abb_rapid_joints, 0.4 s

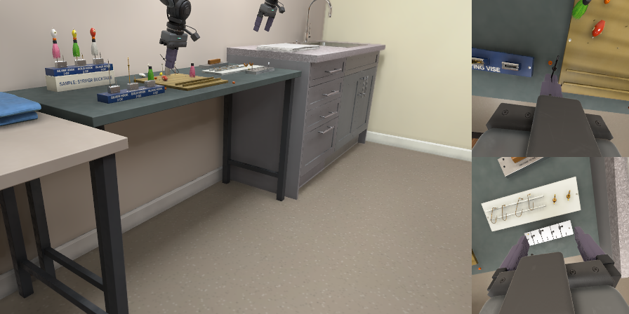R joints 35 92 -99 119 -6 -27 93, 256 -451 1043, 34 0 -94, 0 -100 0, 94. L joints 5 63 -84 110 5 -49 84, 176 295 919, 24 3 -97, 2 -100 -2, 1. Torso joints 720. Base. Camera -908 1319 1099, 56 -75 -35, -80 -60 3
T_ROB_R: MoveAbsJ [34.8,92.2,-99.1,119.0,-6.4,-26.7,92.8], vmax, fine, tool0;
T_ROB_R: g_MoveTo 94.0;
T_ROB_L: MoveAbsJ [4.9,62.9,-83.7,110.4,5.3,-48.7,84.0], vmax, fine, tool0;
T_ROB_L: g_MoveTo 0.6;
Set_torso [719.8];
Set_base [0.0,0.0,0.0];

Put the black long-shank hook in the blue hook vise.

T_ROB_R: MoveAbsJ [34.8,92.1,-99.1,119.0,-6.4,-26.8,92.8], vmax, fine, tool0;
T_ROB_L: MoveAbsJ [-1.4,63.3,-92.9,105.9,45.9,-35.8,62.8], vmax, fine, tool0;
T_ROB_L: g_MoveTo 0.0;
Set_base [0.0,0.1,0.0];
